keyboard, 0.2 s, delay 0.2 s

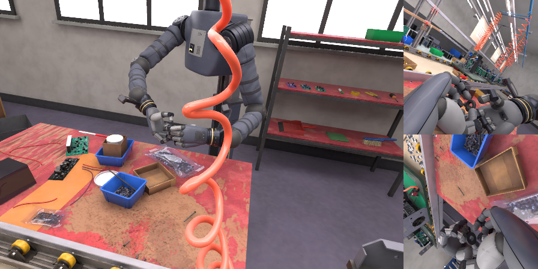R -70 367 751, 85 -17 -50, -1 94 -35, 21, tips 16 22 106, 17 72 107, 6 44 74, -10 40 66, -21 39 60. L -84 369 756, -85 17 50, 53 31 79, 9, tips 18 -30 107, 18 -63 108, 6 -44 68, -10 -42 61, -22 -40 55. Camera 1330, 4 45 89, 100 -8 0

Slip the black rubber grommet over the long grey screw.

R> x7 index 0 -2 0 L> x3
